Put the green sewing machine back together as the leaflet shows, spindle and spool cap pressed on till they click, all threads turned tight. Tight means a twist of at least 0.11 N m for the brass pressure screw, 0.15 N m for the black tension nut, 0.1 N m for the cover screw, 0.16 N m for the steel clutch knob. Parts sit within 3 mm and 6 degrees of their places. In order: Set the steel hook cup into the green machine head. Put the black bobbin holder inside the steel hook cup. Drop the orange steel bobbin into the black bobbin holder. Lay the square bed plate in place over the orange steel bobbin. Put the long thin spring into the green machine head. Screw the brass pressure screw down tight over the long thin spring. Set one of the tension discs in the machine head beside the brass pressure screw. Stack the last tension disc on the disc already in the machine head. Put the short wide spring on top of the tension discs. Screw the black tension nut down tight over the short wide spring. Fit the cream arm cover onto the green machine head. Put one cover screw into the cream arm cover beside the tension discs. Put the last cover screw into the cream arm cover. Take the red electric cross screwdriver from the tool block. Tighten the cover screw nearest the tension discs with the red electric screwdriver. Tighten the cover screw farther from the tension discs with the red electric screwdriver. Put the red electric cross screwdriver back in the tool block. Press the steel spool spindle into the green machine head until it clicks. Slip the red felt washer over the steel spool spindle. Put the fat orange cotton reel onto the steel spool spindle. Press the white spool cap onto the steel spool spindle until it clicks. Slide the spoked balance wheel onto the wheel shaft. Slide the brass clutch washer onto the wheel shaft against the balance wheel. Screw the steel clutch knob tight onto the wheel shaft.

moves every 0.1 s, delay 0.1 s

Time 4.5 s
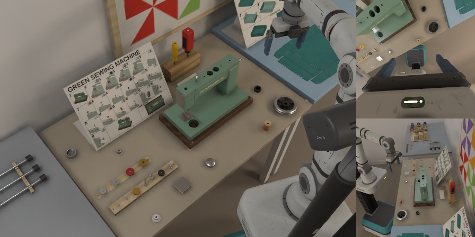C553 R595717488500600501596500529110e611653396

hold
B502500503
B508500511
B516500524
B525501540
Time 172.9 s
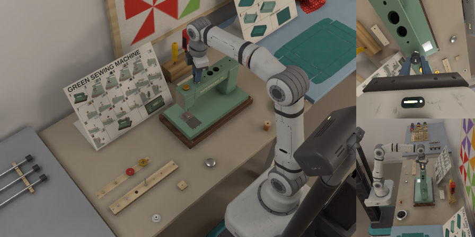C553 R522762498499600500520500402026e584699429

R501500501500555499500
R501500500500543499500
R501500500500525499500
R501500500500510499500
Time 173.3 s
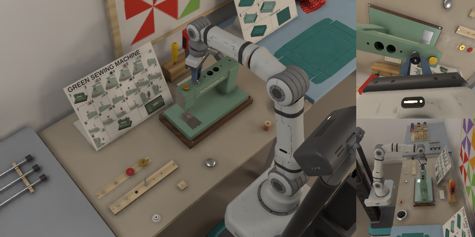C553 R522762498499600500446500416026e584699429

hold
hold
R501500500500500499510
R501500500500499499500
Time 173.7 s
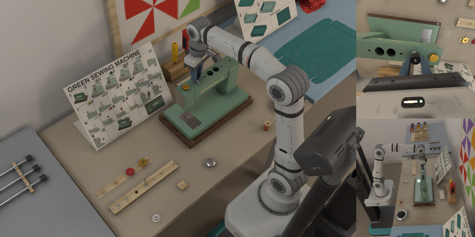C553 R522762498499600500439500421026e584699429

R501500500500489499500
R500500500500477500500
R499500500500461500500
R500500500500449500500
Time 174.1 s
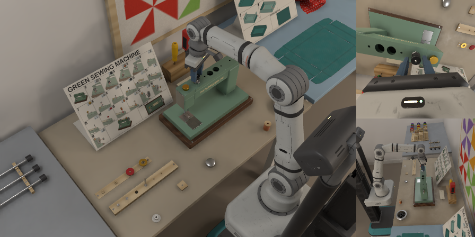C553 R523762498500600500451500413036e584699429

R500500500500442500500
R500500500499441501500
R500499500499440500500
R500500500499440500500
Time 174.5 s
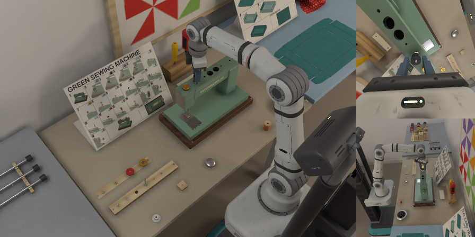C553 R523762498500600500525500403036e584699429

R500500499500441500500
R500500499500441501500
R500499500500441501500
R500500500499441500500
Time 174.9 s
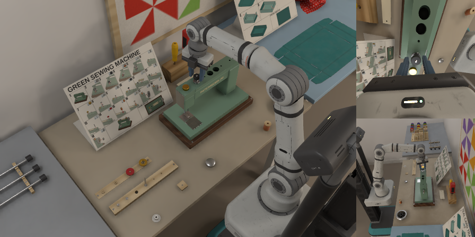C553 R522762498500600500588500453036e584699429

R500500500499441500500
R500500500499440500500
R501499500500440500500
R500500500500441500500
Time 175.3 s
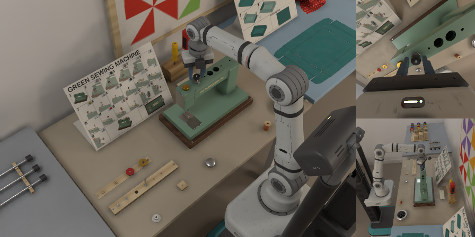C553 R522762498500600500594500534036e583699429

R500500500500441501500
R500500500499441501500
R500500500500441500500
R500500500500440500500
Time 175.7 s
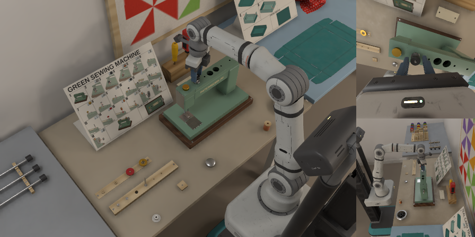C553 R523762498500600500538500592036e584699429

R500500500500440500500
R501499500499441500500
R500500500500441500500
R500500500500441501500
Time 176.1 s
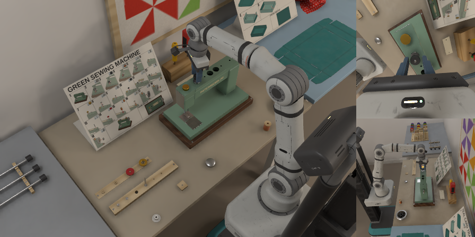C553 R523762498500600500457500590036e583699429

R500500500500441501500
R500499500499441500500
R500500500500440500500
R500500500500441500500
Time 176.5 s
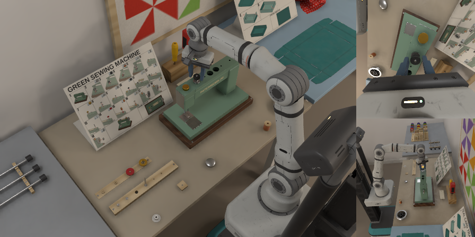C553 R523762498500600500404500530036e583699429

R500499499500448501500
R500499500499458500500
R500500500500475500500
hold
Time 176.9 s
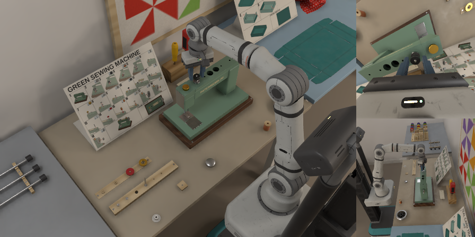C553 R522762498500600500409500458036e583699429

hold
hold
hold
R500500500500500500464
R500500500500502500500
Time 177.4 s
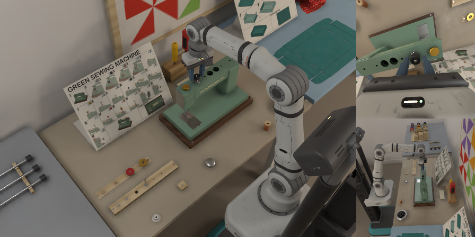C553 R522762498500600500413500451036e584699429

R500500500500513500500
R500500500500526500500
R500500500500541500500
R500500500500553500500
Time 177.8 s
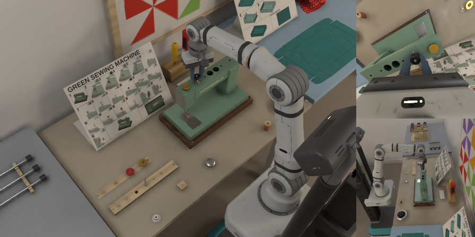C553 R523762498500600500404500473026e583699429

R500500500500560500500
R500500500500561500500
R499500500500561500500
R499500500501561499500
